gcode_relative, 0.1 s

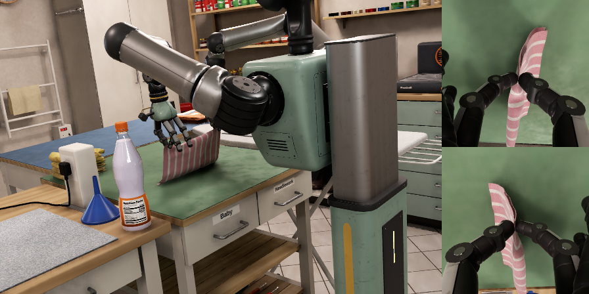R 564 -194 1004, 1 8 -100, -100 0 -1, 0, tips 0 -10 144, 23 78 145, 0 7 144, -23 78 145. L 562 50 1003, 0 -9 -100, 100 0 0, 0, tips 0 13 146, 23 -78 145, 0 -4 148, -23 -78 145. Base. Camera -626 1034 1347, 67 -70 -24, -73 -67 -10

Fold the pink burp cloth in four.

T1 G91 G1 X-9.5 Y0.0 Z-3.9
T2 G91 G1 X-8.8 Y-0.4 Z-2.7
